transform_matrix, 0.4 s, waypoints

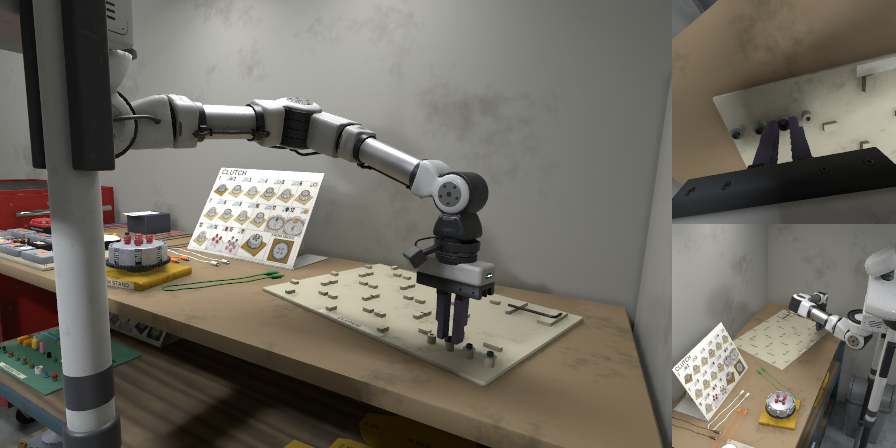R 491 -491 36, 0 -1 -100, 37 93 -1, 16. Base. Camera -174 -592 299, 90 42 -14, 43 -90 4
matrix: -0.928 0.373 0.004 0.491 0.373 0.928 -0.007 -0.491 -0.006 -0.005 -1.000 0.036; gripper: 0.016
base: 0.000 0.000 0.000

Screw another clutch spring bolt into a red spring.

gripper: 0.000
